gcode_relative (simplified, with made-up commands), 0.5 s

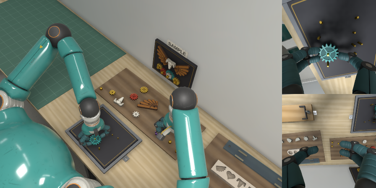R 422 -304 250, 0 -1 -100, 0 100 -1, 50, tips 0 -34 131, 12 33 132, -12 33 132. L 303 -15 30, 0 -1 -100, 95 -32 1, 41, tips 0 30 130, 12 -29 131, -12 -28 131. Base. Camera 11 -517 1074, 46 41 -79, 71 -71 4

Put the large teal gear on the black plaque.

T1 G91 G1 X0.0 Y0.0 Z0.0 A0.0 B0.0 C0.0 S50.2
T2 G91 G1 X0.0 Y0.2 Z-8.6 A0.0 B0.0 C0.0 S26.2
T2 M100 (thumb) 0.0 1.8 0.6
T2 M100 (index) 0.0 -1.3 0.9
T2 M100 (middle) 0.0 -1.3 0.9
